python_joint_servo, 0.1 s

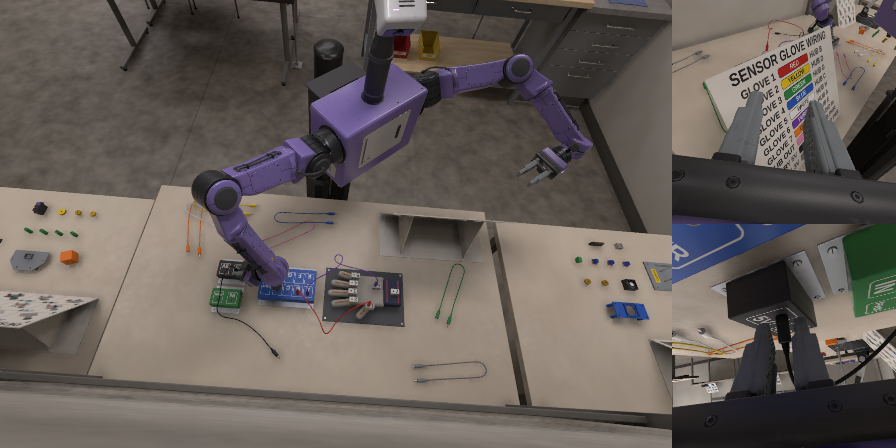R joints 4 111 112 120 45 84 -27, 81 -575 866, -62 -38 -69, 53 -85 0, 19. L joints 122 57 25 68 54 -120 102, 498 343 1122, -15 -96 -24, -99 15 0, 38. Torso joints 823. Base. Camera 553 -604 1960, -33 34 -88, 63 77 6
right.servo_j([0.065, 1.936, 1.949, 2.095, 0.786, 1.474, -0.473])
right.gripper.move(0.019)
left.servo_j([2.126, 0.999, 0.434, 1.189, 0.943, -2.097, 1.776])
left.gripper.move(0.038)
torso.move(0.823)
base.move(0.000, 0.000, 0.000)

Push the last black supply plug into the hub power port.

right.servo_j([0.092, 1.983, 1.999, 2.150, 0.807, 1.549, -0.514])
right.gripper.move(0.022)
left.servo_j([2.125, 0.999, 0.434, 1.187, 0.944, -2.098, 1.776])
